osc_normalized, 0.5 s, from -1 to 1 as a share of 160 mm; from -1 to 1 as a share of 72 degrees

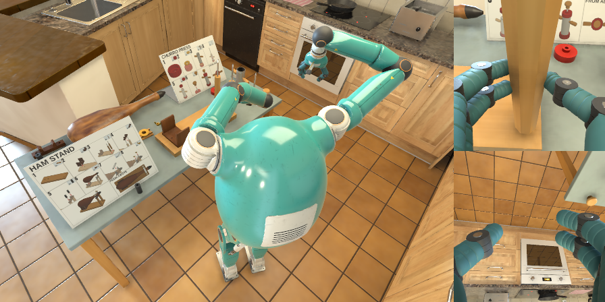R 354 -342 1178, 30 -28 -91, 72 70 2, 52, tips 0 -35 145, 12 34 146, -12 34 146. L 604 -62 942, 81 47 -36, 50 -87 -2, 27, tips 0 21 145, 12 -24 146, -12 -23 146. Base. Camera -493 333 1788, 63 -22 -75, -28 -96 5

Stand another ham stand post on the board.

[0.000, 0.000, 0.000, 0.000, 0.000, 0.000, 0.18, 0.000, 0.000, 0.000, 0.000, 0.000, 0.000, 0.000, 0.000, 0.000, -0.001, 0.004, -0.077, 0.000, 0.000, 0.000, 0.80, 0.000, 0.000, 0.000, 0.000, 0.000, 0.000, 0.000, 0.000, 0.000, 0.000, 0.000, 0.000]
